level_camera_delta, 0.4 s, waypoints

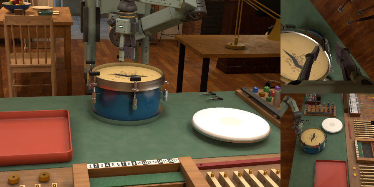R -42 372 1509, 0 100 0, 49 0 87, 48. Base. Camera 554, 1 33 94, 100 -4 0

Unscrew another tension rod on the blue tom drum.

R523501525500513500501 B500500500
